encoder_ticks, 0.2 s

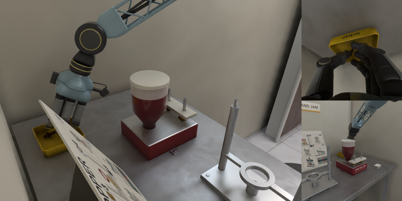R joints 13 68 17 54 -9 35 -99, 1068 -53 846, 43 11 -90, -12 99 7, 10, tips 0 -16 175, 30 5 176, 0 17 178, -30 8 176. Torso joints 498. Camera 911 572 1268, -16 -85 -50, -98 18 1
2192,2819,2239,2664,1947,2443,920,10,0,-16,175,30,5,176,0,17,178,-30,8,176,498

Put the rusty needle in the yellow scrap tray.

2195,2793,2241,2675,1947,2459,924,27,0,-27,176,30,23,178,0,26,178,-30,23,178,499
